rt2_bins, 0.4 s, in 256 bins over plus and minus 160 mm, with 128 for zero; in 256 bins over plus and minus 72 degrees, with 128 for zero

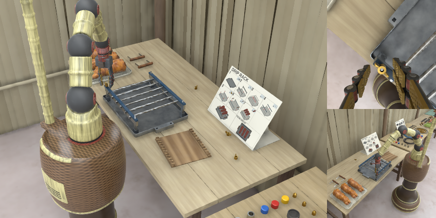R 506 389 132, 0 0 -100, 43 -90 1, 48. Base. Camera -868 -1259 1462, 61 53 -58, 66 -75 0

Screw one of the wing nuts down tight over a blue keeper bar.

0 128 128 127 128 128 130 238 128 128 128
